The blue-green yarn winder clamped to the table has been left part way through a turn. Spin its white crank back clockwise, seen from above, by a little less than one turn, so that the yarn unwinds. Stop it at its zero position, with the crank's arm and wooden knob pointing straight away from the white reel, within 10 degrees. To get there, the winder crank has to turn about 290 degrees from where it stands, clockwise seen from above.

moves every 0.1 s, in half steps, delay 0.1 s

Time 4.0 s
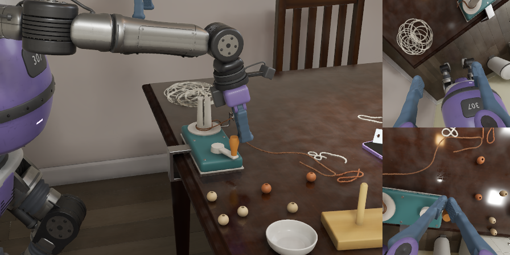C524 R525620497524597503514500401000e436552477 L468570582500600500488500401100e454526660

R477500478
R483498487
R492496493
R500492498
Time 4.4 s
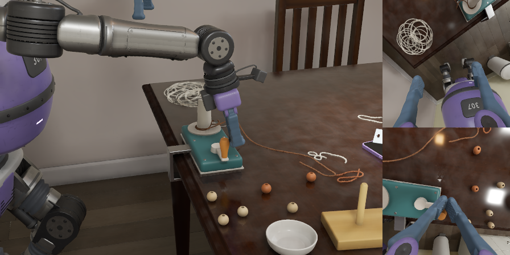C524 R522619495524597503513500401000e433551471 L468570582500600500488500401100e454526660

R506482500
R510468501
R510464501
R508466499
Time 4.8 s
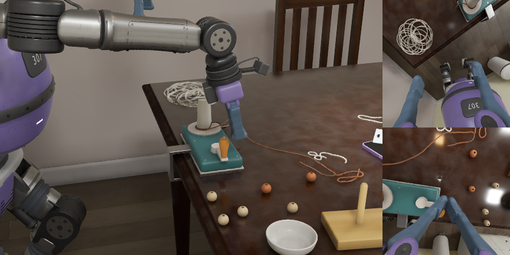C524 R523613495524597503514500401000e433549473 L468570582500600500488500401100e454526660

R504476500
hold
R500498500
hold
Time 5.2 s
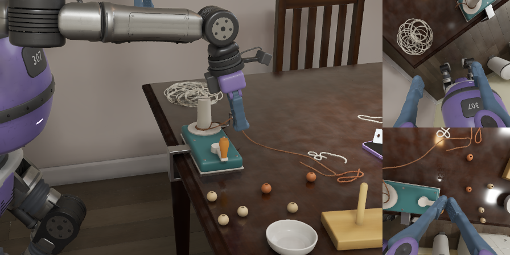C524 R524610495524597503514500401000e434548473 L468570582500600500488500401100e454526660

hold
R498488500500500500540
R496474500500500500540e496480496
R492450499500500500540e493468491
R490432497500500500540e489462489
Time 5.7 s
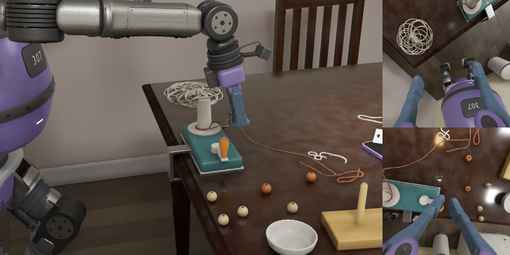C524 R523604495524597503514500401034e433544472 L469570582500600500488500401100e454526660

R490430497502500500540
R490444499500500500540
R494462500500500500537
R496478500
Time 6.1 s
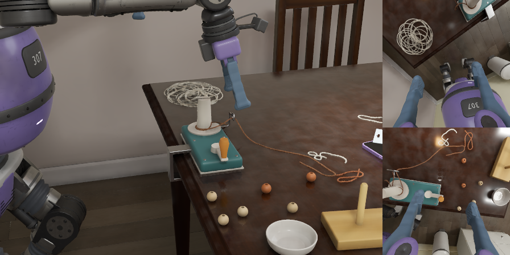C524 R521592494524597503514500401100e431538470 L468570582500600500488500401100e454526660

R498490500
R500498500
hold
hold
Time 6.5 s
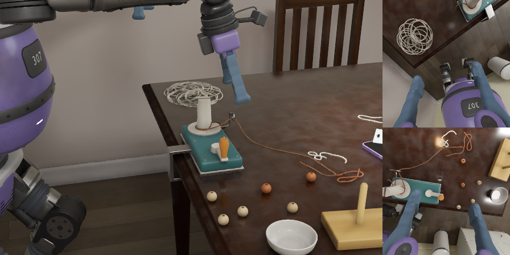C524 R521591494524597503514500401100e431537470 L468570582500600500488500401100e454526660

hold
hold
hold
R500500500
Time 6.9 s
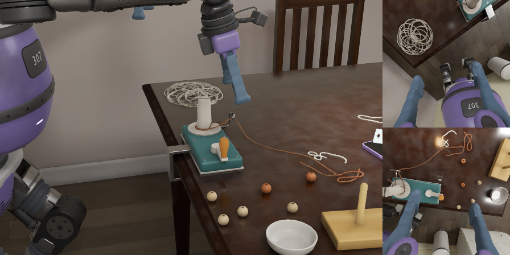C524 R521591494524597503514500401100e431537470 L468570582500600500488500401100e454526660

hold
hold
hold
hold
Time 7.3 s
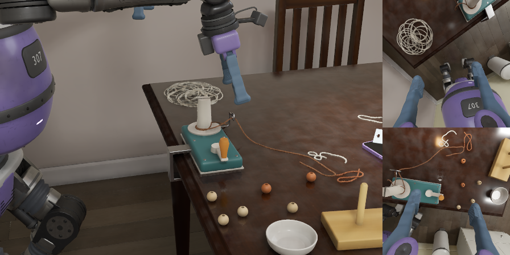C524 R521591494524597503514500401100e431537470 L468570582500600500488500401100e454526660

done
